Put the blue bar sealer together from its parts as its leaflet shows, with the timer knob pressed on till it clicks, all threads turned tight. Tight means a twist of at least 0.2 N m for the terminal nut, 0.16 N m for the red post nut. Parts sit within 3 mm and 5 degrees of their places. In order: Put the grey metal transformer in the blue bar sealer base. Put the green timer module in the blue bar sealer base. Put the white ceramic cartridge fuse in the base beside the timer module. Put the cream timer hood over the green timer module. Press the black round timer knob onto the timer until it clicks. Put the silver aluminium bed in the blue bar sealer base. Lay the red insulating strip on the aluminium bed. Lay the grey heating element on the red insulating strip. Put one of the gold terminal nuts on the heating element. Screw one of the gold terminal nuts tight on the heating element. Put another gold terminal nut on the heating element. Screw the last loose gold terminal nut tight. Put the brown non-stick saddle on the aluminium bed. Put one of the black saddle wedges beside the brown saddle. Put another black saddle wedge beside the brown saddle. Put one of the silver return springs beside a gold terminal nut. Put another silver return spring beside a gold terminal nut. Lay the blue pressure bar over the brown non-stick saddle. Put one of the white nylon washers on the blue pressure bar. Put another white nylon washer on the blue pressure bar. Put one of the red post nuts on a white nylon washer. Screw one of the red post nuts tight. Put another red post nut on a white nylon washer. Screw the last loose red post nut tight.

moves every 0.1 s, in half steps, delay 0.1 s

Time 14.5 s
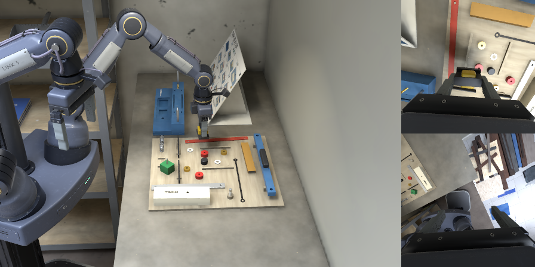C534 R428660480500600500468500405110e357634486 L501762638500600500515500401060e441653632

L459486623500506500500
L455484624502506500500
L451484620502506500500
L447484618502506500500
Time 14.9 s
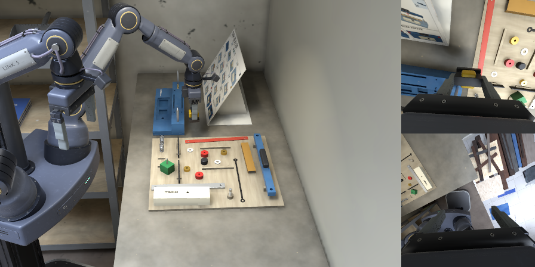C534 R428660480500600500468500405110e357634486 L492760664500600500511500401060e435653642

L443486619500504500500
L436486615500504500500
L434486611502506498500
L430488609502506500500
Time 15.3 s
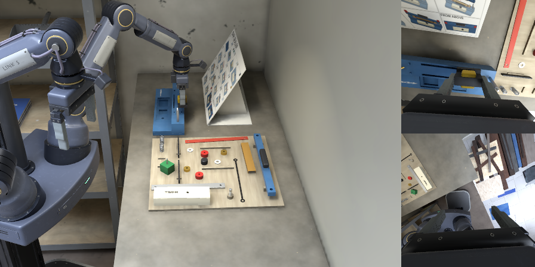C534 R428660480500600500468500405110e357634486 L479758689500600499507500400060e429653650

L431494603500506500500
L439504593500504500500
L446516582502502500500
L455532566502502500500
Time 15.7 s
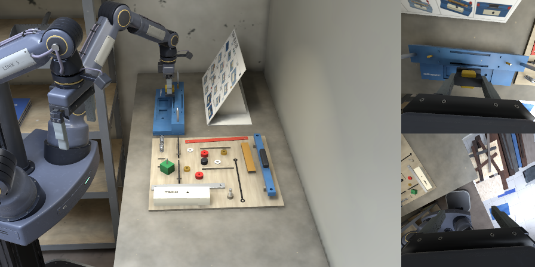C534 R428660480500600500468500405110e357634486 L466759710500600499503499400060e424657658

L465540549
L476544532
L485546519
L492542507
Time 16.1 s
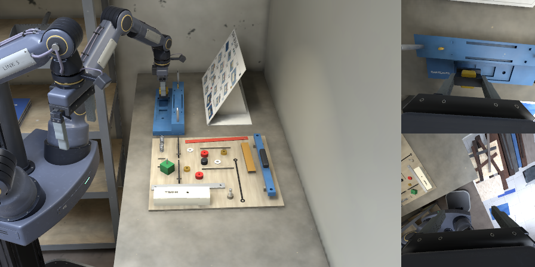C534 R428660480500600500468500405110e357634486 L459768720500600500502500400060e424664665

L496534502
L498516498
L498502498
hold
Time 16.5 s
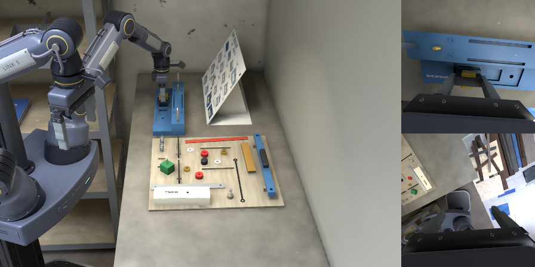C534 R428660480500600500468500405110e357634486 L459775721500600500502500400060e426668668

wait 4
L496494498
hold
hold
hold
L498498500
L498502500
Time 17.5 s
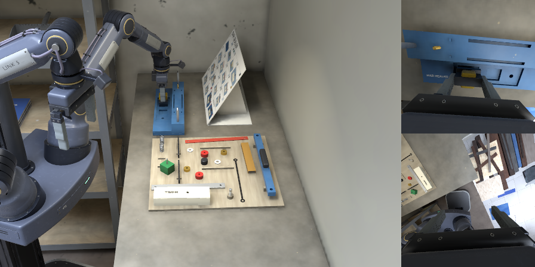C534 R428660480500600500468500405110e357634486 L459775721500600500502500400060e426668668

L498506500
L498506500
L498504500
L498504498
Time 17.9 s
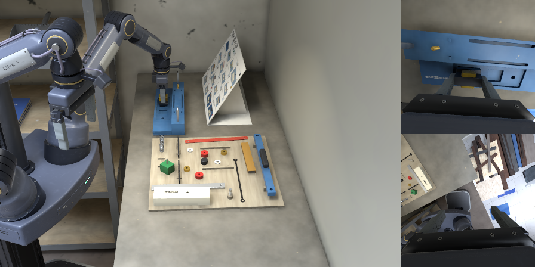C534 R428660480500600500468500405110e357634486 L459777721500600500502500400060e426669669

L498504498
L498506498
L498506498
L498506498498500500500
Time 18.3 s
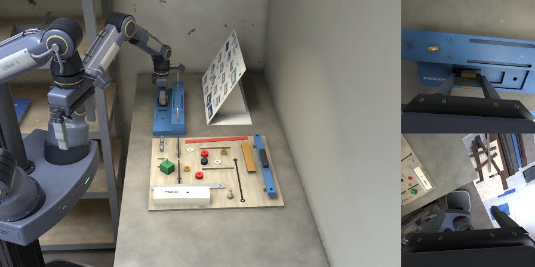C534 R428660480500600500468500405110e357634486 L459779721500600500502500400060e427670669

L498502498
hold
hold
L498500498500500500510
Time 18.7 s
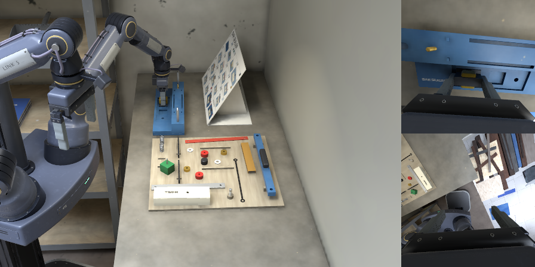C534 R428660480500600500468500405110e357634486 L459780721500600500502500400060e427671670

L498500498500500500507
hold
hold
hold
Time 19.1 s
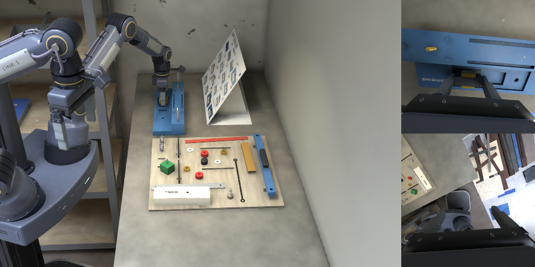C534 R428660480500600500468500405110e357634486 L459780721500600500503500400069e427671670

hold
hold
hold
L498472498
L497446492
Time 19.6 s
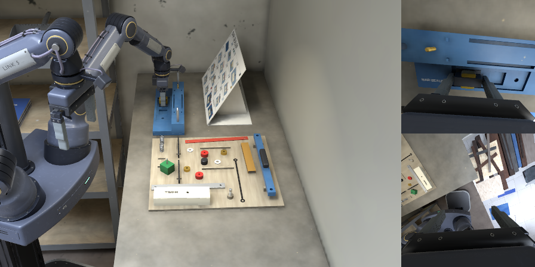C534 R428660480500600500468500405110e357634486 L459780721500600499502499400067e427672670

L500428470500498500500
L502430440500494500500
L505446407500488500500
L506470385500480500500
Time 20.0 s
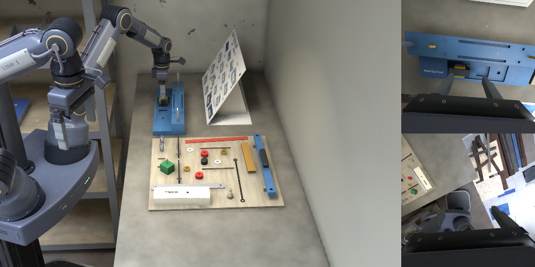C534 R428660480500600500468500405110e357634486 L460766713500600500505500400067e424661663

L507486373500474500500
L507492373500472500485
L506494367498472500500
L506494367498472500500
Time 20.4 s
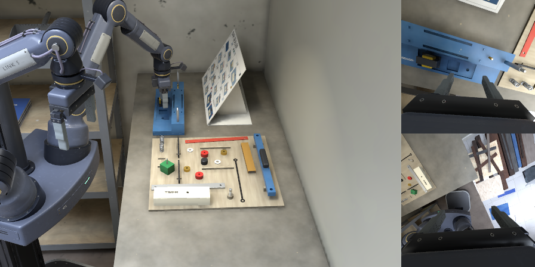C534 R428660480500600500468500405110e357634486 L462764686500600500524500403067e422649651

L507494371500472500500
L507494371500472500500
L506494369498470500500
L506494367498470500500e494486472
